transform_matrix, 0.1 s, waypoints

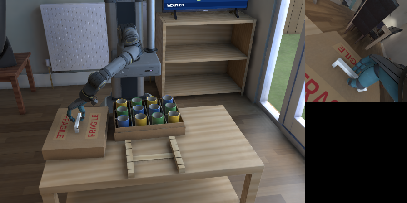R 576 -272 540, 0 0 -100, -7 -100 0, 24, tips 13 21 104, 17 57 105, 3 58 105. Base. Camera 1703 -87 1256, -86 13 -49, 14 99 0
matrix: 0.998 -0.070 0.001 0.576 -0.070 -0.998 0.002 -0.272 0.001 -0.002 -1.000 0.540; gripper: 0.024; thumb: 0.013 0.021 0.104; index: 0.017 0.057 0.105; middle: 0.003 0.058 0.105
base: 0.000 0.000 0.000

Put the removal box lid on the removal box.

matrix: 0.998 -0.060 0.000 0.577 -0.060 -0.998 0.007 -0.272 -0.001 -0.007 -1.000 0.539; gripper: 0.014; thumb: 0.013 0.024 0.104; index: 0.017 0.051 0.105; middle: 0.004 0.051 0.105
